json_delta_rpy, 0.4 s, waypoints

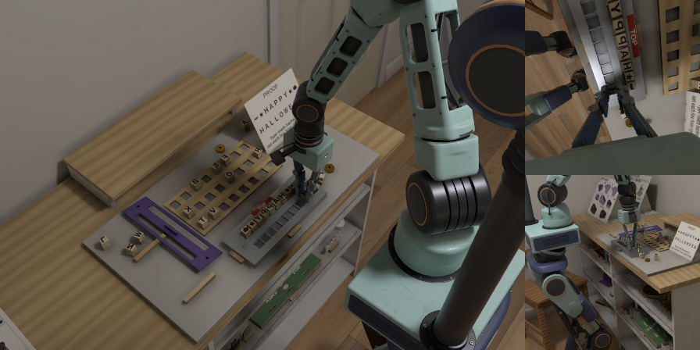R 364 -67 62, 0 0 -100, 100 0 0, 17. Base. Camera -126 626 1095, 44 -49 -76, -76 -65 -2

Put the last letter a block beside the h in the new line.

{"arm": {"position": {"x": 0.0, "y": 0.0, "z": 8.0}, "rotation": {"roll": 0.1, "pitch": -0.1, "yaw": -0.1}, "grip": 0.22}, "base": {"forward": -0.1, "left": -0.1, "turn_left": 0.0}}
